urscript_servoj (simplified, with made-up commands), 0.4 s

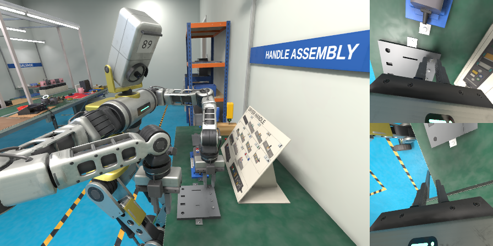R joints 120 86 -116 133 -86 91 -50, 300 -320 140, 0 0 -100, 99 13 0, 23. L joints 92 -1 -109 83 94 -72 8, 399 -71 34, 0 0 -100, 97 25 0, 21. Torso joints 334. Base. Camera 466 -655 524, -25 90 -35, 97 25 -4
right: servoj([2.0961, 1.4941, -2.0284, 2.3250, -1.4975, 1.5923, -0.8758])
right: rq_move(202)
left: servoj([1.6046, -0.0147, -1.8955, 1.4567, 1.6425, -1.2491, 0.1363])
left: rq_move(206)
set_torso([0.334])
set_base([0.000, 0.000, 0.0000])

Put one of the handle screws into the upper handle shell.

left: servoj([1.5836, -0.0210, -1.9057, 1.4373, 1.6293, -1.2375, 0.1269])
